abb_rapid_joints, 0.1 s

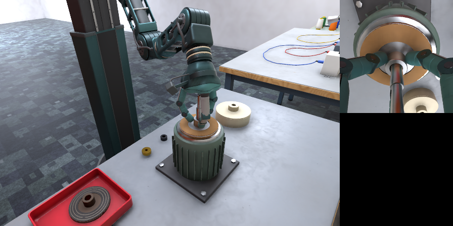R joints 24 34 86 -14 -82 -161, 551 -239 904, 0 0 -100, -69 72 0, 28, tips 0 -23 152, 19 11 152, -19 11 153. Torso joints 666. Base. Camera 774 -670 1224, -51 68 -53, 82 57 -5
MoveAbsJ [24.0,33.5,86.4,-14.2,-82.4,-160.6], vmax, fine, tool0;
g_MoveTo 28.4;
Set_thumb [0.0,-22.7,152.2];
Set_index [19.5,11.3,152.3];
Set_middle [-19.3,11.2,152.6];
Set_torso [665.9];
Set_base [0.0,0.0,0.0];

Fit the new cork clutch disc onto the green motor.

MoveAbsJ [24.0,34.6,88.0,-14.4,-85.2,-160.8], vmax, fine, tool0;
g_MoveTo 38.0;
Set_thumb [0.0,-29.7,152.2];
Set_index [25.5,14.3,152.3];
Set_middle [-26.4,15.2,152.6];
Set_base [-0.1,0.0,0.0];
